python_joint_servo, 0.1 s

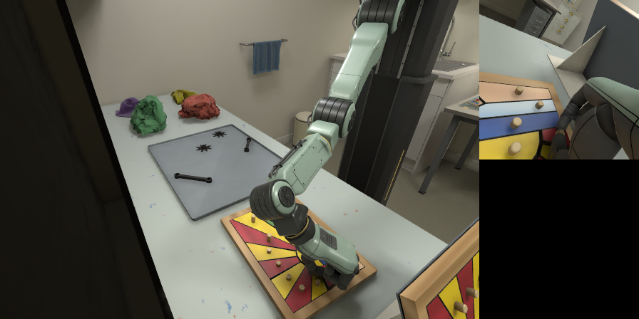R joints -23 50 38 40 -101 -108, 590 357 26, -4 8 -100, -69 71 9, 0, tips 22 42 128, 25 68 130, 8 54 76, -13 51 68. Torso joints 617. Base. Camera 940 547 566, -44 -73 -53, -85 52 -2
arm.servo_j([-0.405, 0.869, 0.655, 0.696, -1.758, -1.894])
arm.gripper.move(0.000)
arm.move_thumb(0.022, 0.042, 0.128)
arm.move_index(0.025, 0.068, 0.130)
arm.move_middle(0.008, 0.054, 0.076)
arm.move_ring(-0.013, 0.051, 0.068)
torso.move(0.617)
base.move(0.000, 0.000, 0.000)

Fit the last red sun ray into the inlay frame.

arm.servo_j([-0.405, 0.874, 0.632, 0.695, -1.744, -1.904])
arm.move_thumb(0.023, 0.050, 0.124)
arm.move_index(0.026, 0.059, 0.126)
